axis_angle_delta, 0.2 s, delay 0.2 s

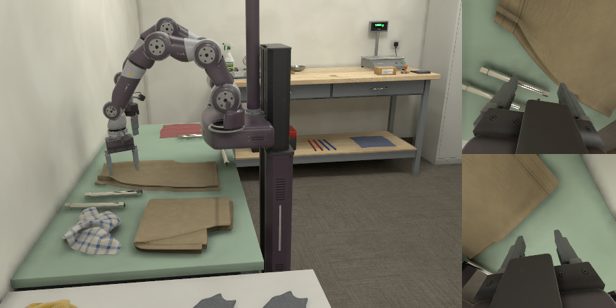R 462 -126 296, -2 1 -100, 84 -54 -3, 61. L 441 164 233, -5 0 -100, -96 -28 4, 83. Base. Camera 141 1591 759, -6 -94 -32, -100 7 -2

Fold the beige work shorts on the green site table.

right position: 3.3 2.6 -2.6; rotation: 0.04 0.06 1.00 16.3; gripper: 6.5
left position: 4.1 -4.7 -0.7; rotation: -0.07 0.10 -0.99 8.1; gripper: 7.9
base: 0.0 0.0 0.0
